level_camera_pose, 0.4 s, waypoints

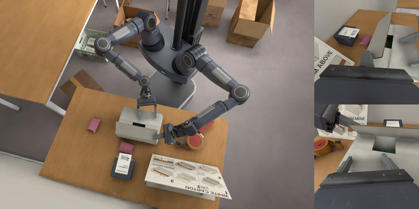R -66 1107 326, 9 48 -87, -99 0 -10, 90. L -19 1079 187, -84 52 -15, -8 14 99, 0. Base. Camera 1226, -1 94 35, 100 1 0
R484777331509548413401500490090 L495770297416552485492514599000 B500500500

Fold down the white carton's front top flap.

R484779332509550414401500489090 L495775302419555481481506598000
